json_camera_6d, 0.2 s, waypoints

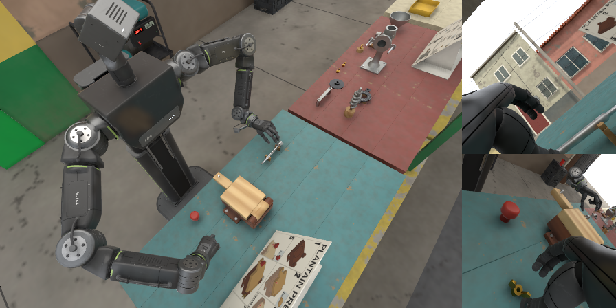R -81 342 827, 10 54 84, 30 -82 49, 36, tips 12 15 104, 20 63 105, 5 64 105, -8 34 55, -18 33 50. L 186 -59 1041, 63 75 21, -40 8 91, 50, tips 13 -8 104, 20 -70 105, 5 -71 105, -8 -34 56, -18 -33 50. Base. Camera 923, -9 -54 -84
{"right": {"position": [-0.081, 0.342, 0.827], "rotation": [-0.949, -0.203, 0.241, 0.300, -0.817, 0.493], "gripper": 0.036, "thumb": [0.012, 0.015, 0.104], "index": [0.020, 0.063, 0.105], "middle": [0.005, 0.064, 0.105], "ring": [-0.008, 0.034, 0.055], "little": [-0.018, 0.033, 0.050]}, "left": {"position": [0.186, -0.059, 1.041], "rotation": [-0.671, 0.654, -0.349, -0.398, 0.079, 0.914], "gripper": 0.050, "thumb": [0.013, -0.008, 0.104], "index": [0.020, -0.070, 0.105], "middle": [0.005, -0.071, 0.105], "ring": [-0.008, -0.034, 0.056], "little": [-0.018, -0.033, 0.050]}, "base": [0.000, 0.000, 0.000]}

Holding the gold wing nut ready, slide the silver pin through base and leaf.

{"right": {"position": [-0.081, 0.345, 0.832], "rotation": [-0.949, -0.203, 0.240, 0.300, -0.817, 0.493], "gripper": 0.035, "thumb": [0.012, 0.017, 0.104], "index": [0.020, 0.062, 0.105], "middle": [0.005, 0.062, 0.105], "ring": [-0.008, 0.034, 0.056], "little": [-0.018, 0.033, 0.050]}, "left": {"position": [0.185, -0.059, 1.041], "rotation": [-0.672, 0.653, -0.349, -0.398, 0.079, 0.914], "gripper": 0.050, "thumb": [0.013, -0.008, 0.104], "index": [0.020, -0.070, 0.105], "middle": [0.005, -0.070, 0.105], "ring": [-0.008, -0.034, 0.056], "little": [-0.018, -0.033, 0.050]}, "base": [0.000, 0.000, 0.000]}
